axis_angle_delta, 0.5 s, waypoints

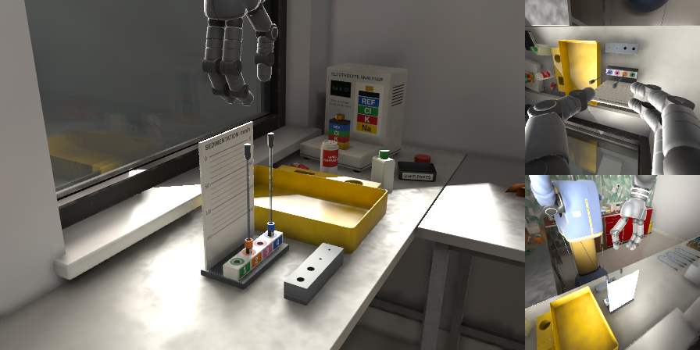R 796 2 366, 1 -28 -96, -3 96 -28, 59, tips 0 -41 177, 15 40 178, -15 40 178. Camera 357 650 500, 51 -79 -35, -84 -54 -1

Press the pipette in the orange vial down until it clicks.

position: -0.2 -0.1 0.4; rotation: -0.03 0.94 -0.33 0.4; gripper: 6.0; thumb: 0.0 0.0 0.0; index: 0.0 0.1 0.0; middle: 0.0 0.1 0.0
